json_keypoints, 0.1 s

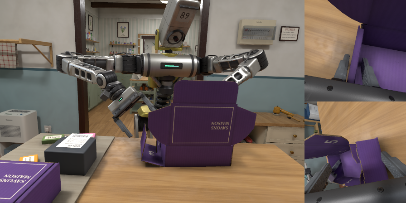R 473 -203 136, 49 57 -66, -11 -71 -69, 110. L 513 99 31, 55 7 -83, -11 -98 -16, 26. Base. Camera 1132 -299 355, -96 19 -21, 19 98 3
{"right": {"points": [415.0, -271.2, 215.4, 480.6, -156.5, 181.1, 465.9, -248.9, 90.8]}, "left": {"points": [446.4, 90.5, 131.1, 510.2, 76.4, 27.8, 515.3, 122.0, 35.1]}, "base": [0.0, 0.0, 0.000]}

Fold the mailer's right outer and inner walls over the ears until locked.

{"right": {"points": [422.3, -264.0, 153.1, 485.9, -147.8, 120.0, 475.7, -240.8, 29.7]}, "left": {"points": [446.4, 90.5, 128.7, 510.6, 76.5, 25.6, 515.5, 122.0, 32.9]}}
